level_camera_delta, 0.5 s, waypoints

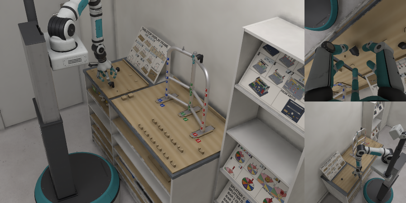R -297 1380 2096, 18 98 12, 84 -22 50, 68, tips 0 -42 147, 40 -13 147, 25 34 146, -25 34 147, -40 -13 147. Base. Camera 1488, 0 60 80, 100 -1 0

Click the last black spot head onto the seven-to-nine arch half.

R502510500501500500499t500501500i499500500m500499500r501499500l500500500 B500500500
